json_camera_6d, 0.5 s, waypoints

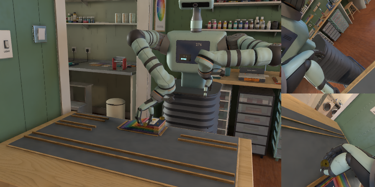R 20 133 1134, -2 97 24, -98 3 -21, 19, tips 12 24 105, 20 55 105, 6 56 105. L 316 1 1189, -5 96 28, -38 24 -89, 81, tips 13 25 94, 18 -104 95, 3 -104 96. Base. Camera 1267, 2 -97 -24
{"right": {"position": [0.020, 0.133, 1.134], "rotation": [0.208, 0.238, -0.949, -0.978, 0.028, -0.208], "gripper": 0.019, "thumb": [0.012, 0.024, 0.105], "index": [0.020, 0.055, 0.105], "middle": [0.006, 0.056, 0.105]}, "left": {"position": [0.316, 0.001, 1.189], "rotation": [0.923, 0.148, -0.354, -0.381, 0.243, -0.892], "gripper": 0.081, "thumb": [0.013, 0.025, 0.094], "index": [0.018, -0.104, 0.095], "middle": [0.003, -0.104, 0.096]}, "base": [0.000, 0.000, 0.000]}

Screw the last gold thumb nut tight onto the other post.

{"right": {"position": [0.080, 0.106, 1.176], "rotation": [0.427, 0.223, -0.876, -0.904, 0.084, -0.419], "gripper": 0.004, "thumb": [0.013, 0.034, 0.101], "index": [0.019, 0.050, 0.104], "middle": [0.005, 0.050, 0.103]}, "left": {"position": [0.317, 0.002, 1.189], "rotation": [0.924, 0.150, -0.353, -0.380, 0.238, -0.894], "gripper": 0.081, "thumb": [0.013, 0.025, 0.094], "index": [0.018, -0.104, 0.095], "middle": [0.003, -0.104, 0.096]}, "base": [0.000, 0.000, 0.000]}
